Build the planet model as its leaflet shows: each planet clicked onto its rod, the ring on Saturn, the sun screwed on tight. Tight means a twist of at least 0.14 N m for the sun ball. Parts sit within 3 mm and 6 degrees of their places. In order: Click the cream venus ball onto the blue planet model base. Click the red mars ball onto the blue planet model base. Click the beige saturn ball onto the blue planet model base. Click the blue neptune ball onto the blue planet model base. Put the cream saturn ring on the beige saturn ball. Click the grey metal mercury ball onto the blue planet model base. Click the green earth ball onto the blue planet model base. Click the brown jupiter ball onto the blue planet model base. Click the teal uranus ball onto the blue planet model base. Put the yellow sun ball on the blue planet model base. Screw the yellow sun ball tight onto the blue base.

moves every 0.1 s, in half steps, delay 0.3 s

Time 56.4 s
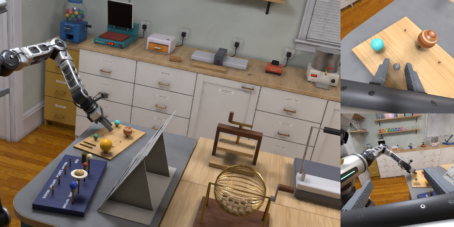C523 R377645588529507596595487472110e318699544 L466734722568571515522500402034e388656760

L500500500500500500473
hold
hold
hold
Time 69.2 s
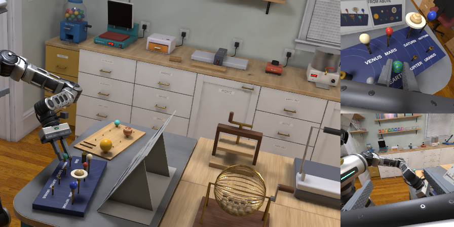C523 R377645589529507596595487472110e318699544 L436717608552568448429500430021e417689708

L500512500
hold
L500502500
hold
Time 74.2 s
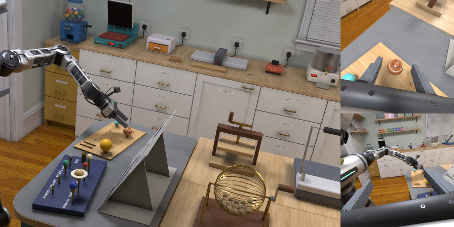C523 R377645588529507596595487472110e318699544 L484719711576564508511500401062e394662756

L518550501500498500500
L518552501
L512538501
L508526501
L506520502
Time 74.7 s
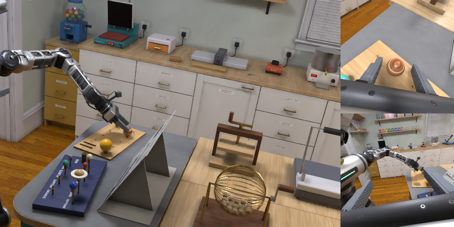C523 R377645588529507596595487472110e318699544 L486726711576564509511500401062e396665755

hold
hold
hold
L500500500500500500470
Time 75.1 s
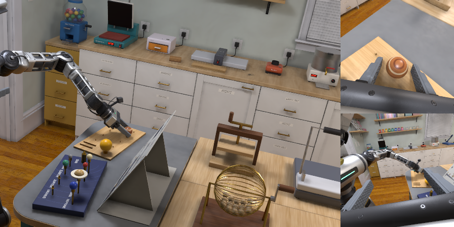C523 R377645588529507596595487472110e318699544 L488731712576564509511500401062e398668753

hold
hold
hold
L500492500
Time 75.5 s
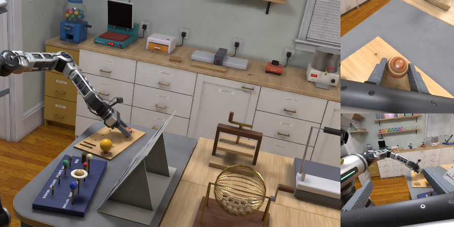C523 R377645588529507596595487472110e318699544 L488731712576564509511500401041e398669753

L500478500
L500464496500502500500
L495460488500504500500
L490450477500506500500
L483434461500508500500
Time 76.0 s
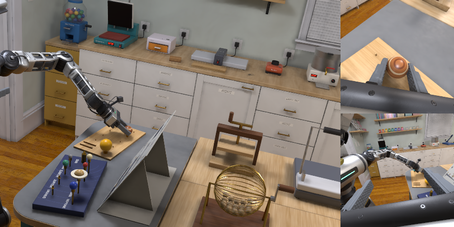C523 R377645589529507596595487472110e318699544 L488728711576564509511500401041e397667753

L474428444500510500500
L469434428500512500500
L464450414500518500500
L461466406500524500500e519506485
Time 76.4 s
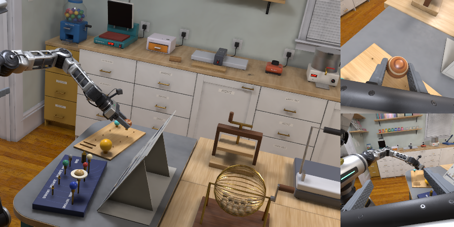C523 R377645589529507596595487472110e318699544 L486718706576564505507500400041e396665754

L459478401500528500500e521506483
L457486399500530500500e524518474
L455494399500528500500e526524472
L455498399500528500500
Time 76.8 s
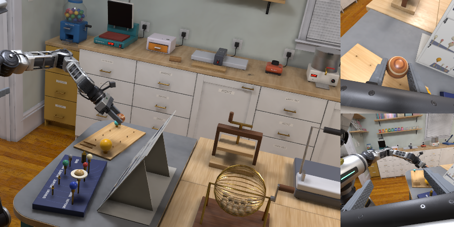C523 R377645589529507596595487472110e318699544 L478706688576564495493500400041e398665752

L455498397500528500500
L453500397498526500500
L455500397498526500500
L455500399500526500500e534522439
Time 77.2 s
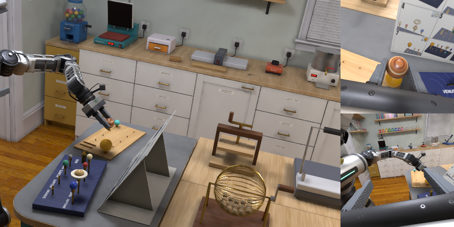C523 R377645589529507596595487472110e318699544 L468704666574564479472501404041e405670746

L453500399500526500500
L453500399500528500500
L453504399500528500500
L453508399498528500500
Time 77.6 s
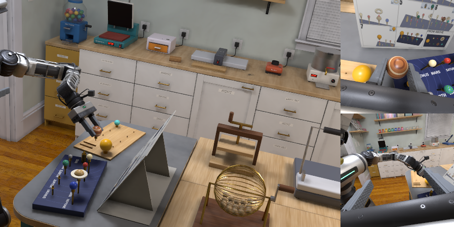C523 R377645589529507596595487472110e318699544 L458704643568564464453500412041e412676734

L451512399498528500500
L453518401500524500500e513518425
L455522405500518500500e509516421
L458526411500514500500e503520424
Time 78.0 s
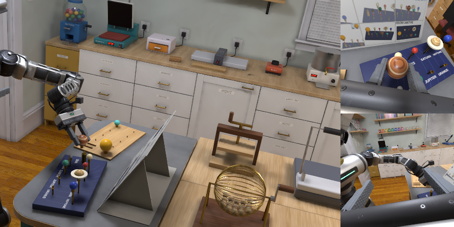C523 R377645588529507596595487472110e318699544 L447705617557564449434500425041e418683714

L463528426500512500500
L474524446498510500500
L484516469
L493506488
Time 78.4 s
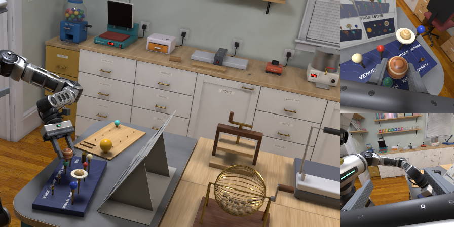C523 R377645588529507596595487472110e318699544 L438710599551564443425500434041e419686701

hold
hold
L508510495
L511518489
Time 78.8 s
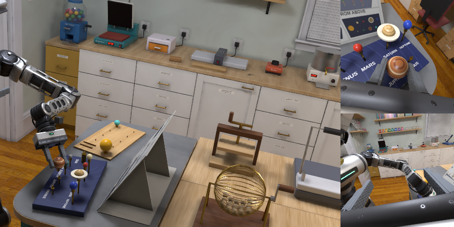C523 R377645588529507596595487472110e318699544 L434714591548564440422500437041e418689694

L507518491
L502516498
L498514500
L498512500
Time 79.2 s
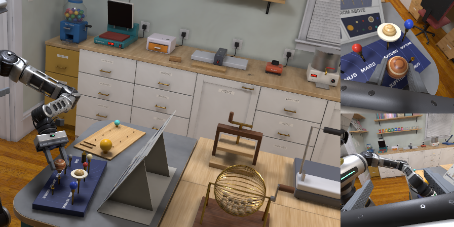C523 R377645589529507596595487472110e318699544 L435716589548564440422500437041e418689693

L500506500
hold
hold
L500506500
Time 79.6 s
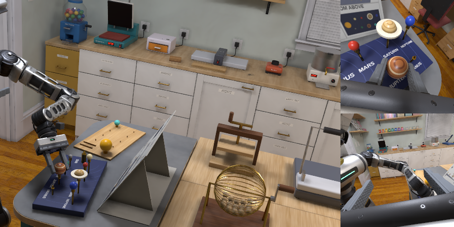C523 R377645589529507596595487472110e318699544 L435719589548564440422500437041e417691693

L500512500
L500514500
L500520500502500500500
L500524500
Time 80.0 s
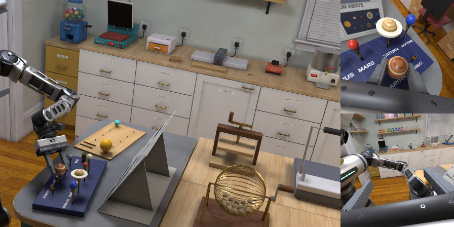C523 R377645589529507596595487472110e318699544 L436720589548564440422500437041e417691694

L500528502
hold
hold
hold
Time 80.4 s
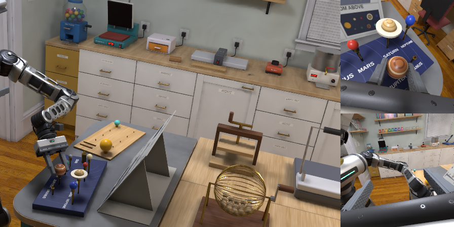C523 R376645589529507596595487472110e318699544 L436720589549562439422500437041e417692694

L500512502
L500502502504500504515
L500498500
L500498500502500502500
hold
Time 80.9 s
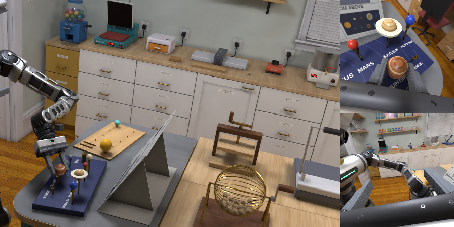C523 R377645589529507596595487472110e318699544 L435720589549562439422500437041e417692694

L500498502
L496482506
L493466511
L491460519500498500500e509480511
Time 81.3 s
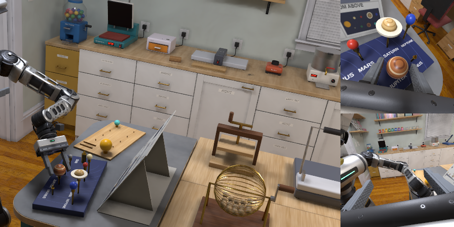C523 R377645588529507596595487472110e318699544 L435720589548564440422500437056e417692693

L492462533500494500500e510478521
L494466559500488500500
L496470581500484502500
L503478596500484502500
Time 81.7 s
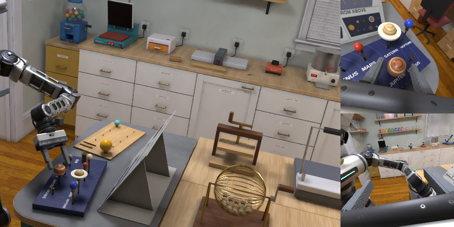C523 R377645588529507596595487472110e318699544 L434714592548564440422500437056e418689695

L513484601500482500497
L519492605502476502500
L523496605502468502500
L526498606502466502500e483474571
